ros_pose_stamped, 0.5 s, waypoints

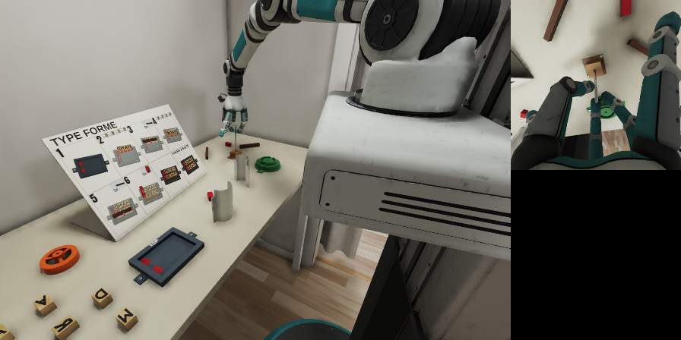R 549 -520 987, 0 0 -100, -98 -18 0, 18, tips 0 -17 146, 108 -35 134, 10 13 146, -10 13 146, -108 -35 134. Base. Camera 149 403 1316, 28 -84 -47, -95 -32 2
pose: {position: {x: 0.5494, y: -0.5195, z: 0.9869}, orientation: {x: 0.769, y: -0.639, z: -0.002, w: 0.001}}
gripper: {position: 0.0176}
thumb: {thumb_x: 0.0000, thumb_y: -0.0170, thumb_z: 0.1464}
index: {index_x: 0.1080, index_y: -0.0352, index_z: 0.1336}
middle: {middle_x: 0.0100, middle_y: 0.0134, middle_z: 0.1464}
ring: {ring_x: -0.0100, ring_y: 0.0134, ring_z: 0.1464}
little: {little_x: -0.1080, little_y: -0.0352, little_z: 0.1336}
base: {forward: 0.0000, left: 0.0000, turn_left: 0.000}

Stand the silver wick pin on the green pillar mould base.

pose: {position: {x: 0.5497, y: -0.5200, z: 0.9864}, orientation: {x: 0.769, y: -0.639, z: 0.000, w: 0.001}}
gripper: {position: 0.0021}
thumb: {thumb_x: 0.0000, thumb_y: -0.0080, thumb_z: 0.1465}
index: {index_x: 0.1130, index_y: -0.0362, index_z: 0.1286}
middle: {middle_x: 0.0049, middle_y: 0.0068, middle_z: 0.1467}
ring: {ring_x: -0.0049, ring_y: 0.0068, ring_z: 0.1467}
little: {little_x: -0.1130, little_y: -0.0362, little_z: 0.1286}
base: {forward: -0.0002, left: -0.0001, turn_left: 0.000}
